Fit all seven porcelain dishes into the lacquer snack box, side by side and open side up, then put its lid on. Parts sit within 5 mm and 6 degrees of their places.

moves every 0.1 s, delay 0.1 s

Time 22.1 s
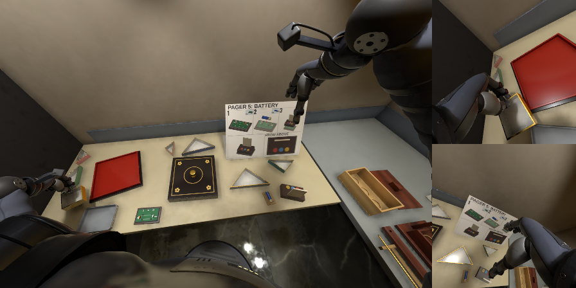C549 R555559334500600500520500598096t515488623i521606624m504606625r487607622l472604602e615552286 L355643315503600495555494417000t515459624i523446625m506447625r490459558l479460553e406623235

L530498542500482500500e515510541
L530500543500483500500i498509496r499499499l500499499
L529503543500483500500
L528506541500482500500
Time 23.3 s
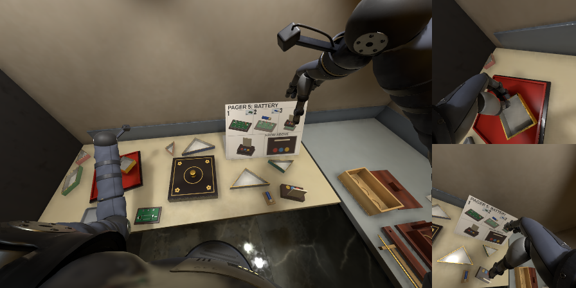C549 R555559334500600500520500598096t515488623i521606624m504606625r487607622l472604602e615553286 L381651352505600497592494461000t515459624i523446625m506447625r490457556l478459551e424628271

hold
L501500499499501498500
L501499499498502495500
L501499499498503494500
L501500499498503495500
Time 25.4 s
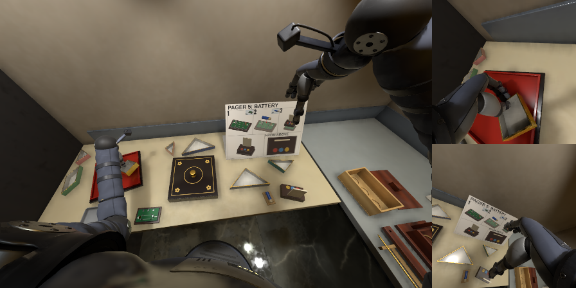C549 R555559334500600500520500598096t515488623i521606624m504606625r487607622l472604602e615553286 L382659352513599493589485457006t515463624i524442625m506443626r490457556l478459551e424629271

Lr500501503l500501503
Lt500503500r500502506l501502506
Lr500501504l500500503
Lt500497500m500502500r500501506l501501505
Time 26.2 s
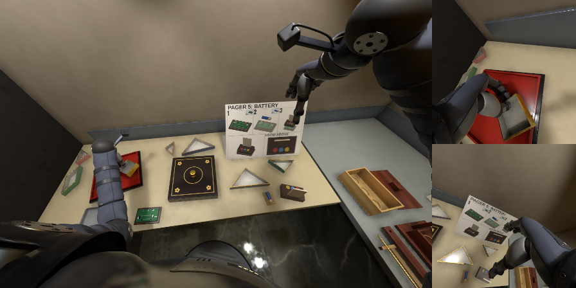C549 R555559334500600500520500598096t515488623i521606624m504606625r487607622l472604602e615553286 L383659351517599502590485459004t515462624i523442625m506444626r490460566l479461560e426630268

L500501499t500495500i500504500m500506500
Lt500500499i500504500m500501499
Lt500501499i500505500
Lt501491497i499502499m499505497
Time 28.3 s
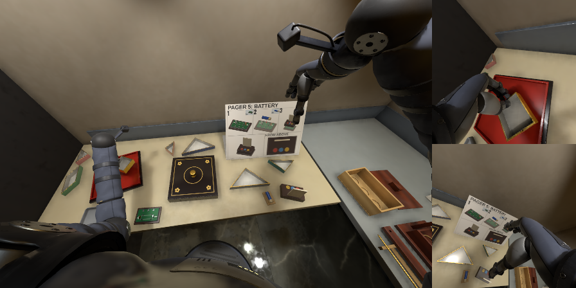C549 R555559334500600500520500598096t515488623i521606624m504606625r487607622l472604602e615553286 L380651351505600498592495461000t515459625i523446625m507447626r490458557l478458551e424629270

L499501500497504499500
L499501500496505499500
L499501500497506499500
L499504499498504500500
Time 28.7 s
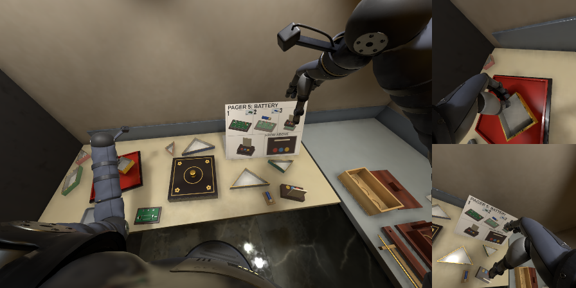C549 R555559334500600500520500598096t515488623i521606624m504606625r487607622l472604602e615553286 L380651351505600494589492455000t515459625i523446625m507447626r490458556l478458551e422628270

L499508499e496500496
L500510500
L500509500
L501509500
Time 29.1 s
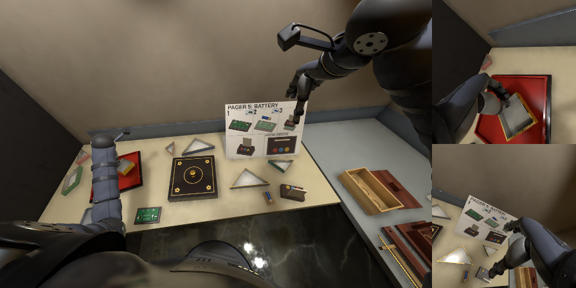C549 R555559334500600500520500598096t515488623i521606624m504606625r487607622l472604602e615553286 L379655351505600492588492453000t515459625i523446625m507447626r490458556l478458551e421628269

L501509500
L501507500
L502505500
L502504501
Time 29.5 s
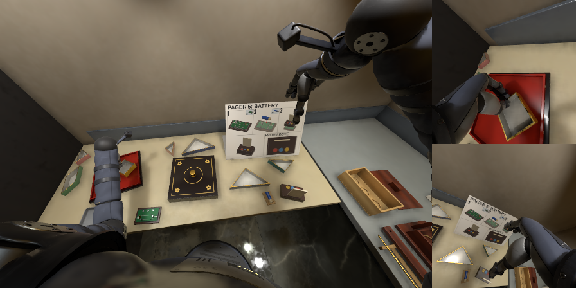C549 R555559334500600500520500598096t515488623i521606624m504606625r487607622l472604602e615553286 L380658351505600492588492454000t515459625i523446625m507447626r490458556l478458551e422629268

L501504500t500482493i498508497m499511494r500499500
L500503500t500492498i499504499m499505498
L500500500t500501500i500499500m499500500r500501500
Lt500501500i500498500m500498500r500501500
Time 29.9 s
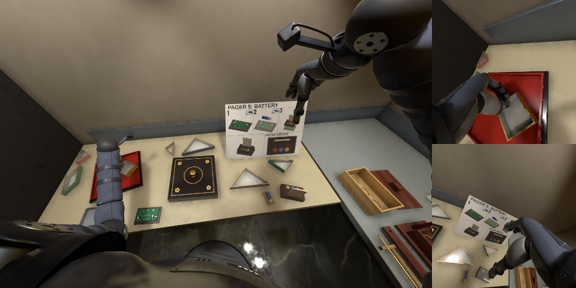C549 R555559334500600500520500598096t515488623i521606624m504606625r487607622l472604602e615553286 L380660351505600492588492453000t515460625i523446625m507447626r490457556l478458551e423629268

Lt500502500i500497500m500497500
Lt500503500i500496500m500496500
Lt500507499i500493500m500492500r500501502l500501501
Lt500506499i500496500m500494499r500501506l501502505
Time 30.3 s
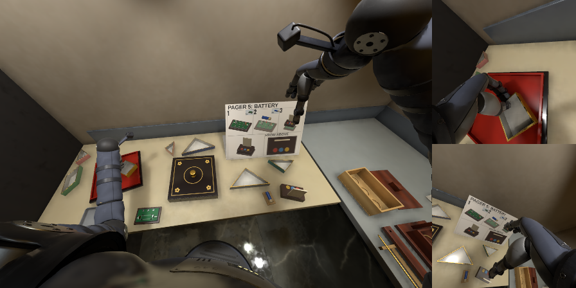C549 R555559334500600500520500598096t515488623i521606624m504606625r487607622l472604602e615553286 L380660351505600492588492453006t515464625i523441625m506443626r490458556l478458551e423629268

Lr500501505l500502504
Lt500501500l501502504
L500495500r500500502l501502503
L500485499r500500502l501501503
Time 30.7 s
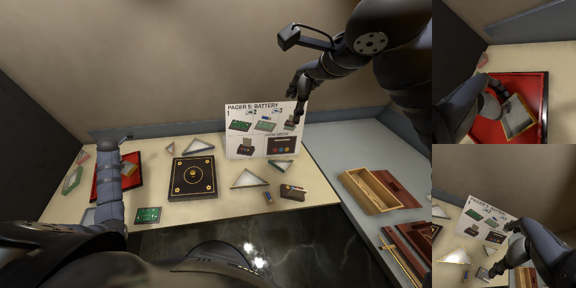C549 R555559334500600500520500598096t515488623i521606624m504606625r487607622l472604602e615553286 L380659351505600492588492454015t515469624i523438625m506438625r490460562l478461556e423629268

L494474498501497501500r500500502
L483467495502490503500r500500502
L470470491502483505500r500500502l500500501
L459481487503480506500r500500502
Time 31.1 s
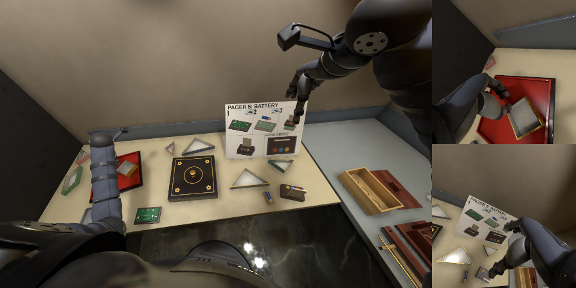C549 R555559334500600500520500598096t515488623i521606624m504606625r487607622l472604602e615553286 L376649350503600494591495460015t515468624i523438625m506438625r490460564l479462558e421628270

L453491485503478507500l500499501
L451496485502478508500
L451500486501478509500
L452504486501478509500e485490509
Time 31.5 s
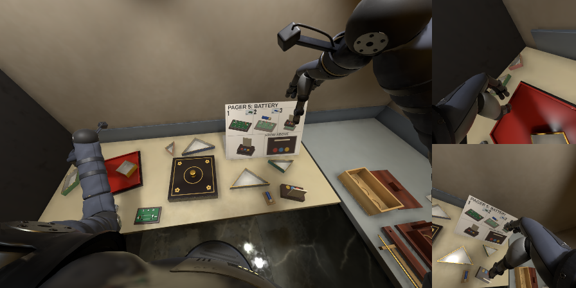C549 R555559334500600500520500598096t515488623i521606624m504606625r487607622l472604602e615553286 L353644343493600498600507495015t515468624i523438625m506438625r490460566l479461559e415624275

L454509487500478508500e484488510
L456517487500479508500
L466521491500483507500
L482523495499489505500
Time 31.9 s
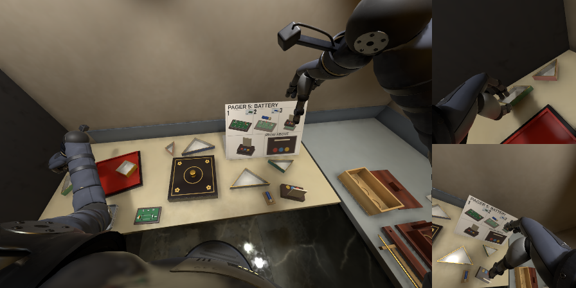C549 R555558334500600500520500598096t515488623i521606624m504606625r487607622l472604602e615553286 L333649337482598494594519528015t515468624i523438625m506438625r490460566l479461560e409618280

L494517498499495503500
L500508500
hold
L500500500500500500500
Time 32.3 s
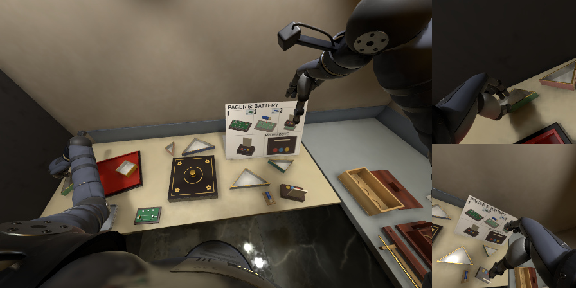C549 R555558334500600500520500598096t515488623i521606624m504606625r487607622l472604602e615552286 L330655337479597492591522534015t515468624i523438625m506438625r490460566l479461560e409617282

hold
L500500500
L500503500
L500509500
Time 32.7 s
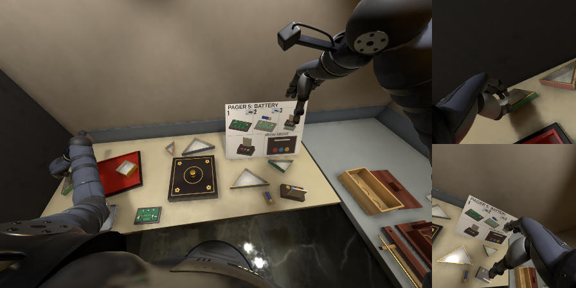C549 R555558334500600500520500598096t515488623i521606624m504606625r487607622l472604602e615552286 L330655337479597492591522534015t515468624i523438625m506438625r490460566l479461560e409617282

L500514500
L500515500501500500500
L501513500t500495500i500505500m500505500
L501510499
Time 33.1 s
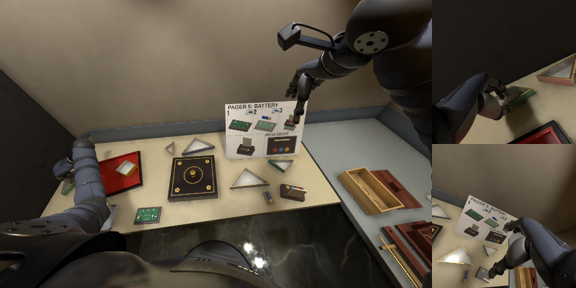C549 R555558334500600500520500598096t515488623i521606624m504606625r487607622l472604602e615552286 L330661337479598492591522534015t515468624i523438625m506438625r490460566l479461560e410618282

L500506500t500495500i500505500m500505500
L500503500t500495500i500505500m500505500
Lt500495500i500505500m500505500
Lt500495500i500505500m500505500
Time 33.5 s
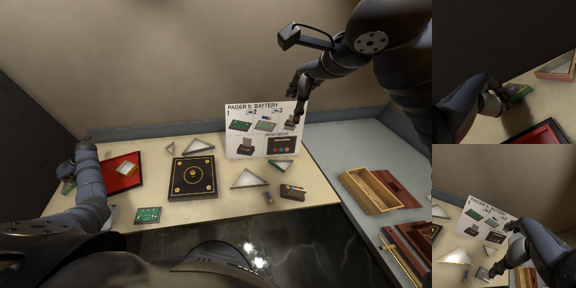C549 R555558334500600500520500598096t515488623i521606624m504606625r487607622l472604602e615552286 L330663337479598493591522534003t515462625i523444626m507444625r490460566l479461560e410617282

Lt500496498i500503499m500502499
Lt501488495i499506497m499505497r500500498l500500498
Lt502481492i498509496m499508495r500500497
L500496500t502480492i498509496m499508495r500500497l501500497
